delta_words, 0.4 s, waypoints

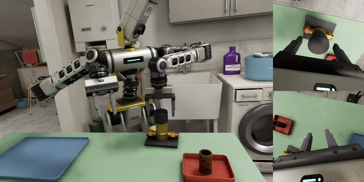R -119 222 579, 17 84 -52, -95 0 -30, 40. L 76 309 746, 0 100 1, 97 0 -23, 95. Base. Camera 443, -2 26 97, 100 9 0

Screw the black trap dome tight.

L left 7 up 83 away 18 tipnear 6 ccw 6 tipleft 3 B500500500
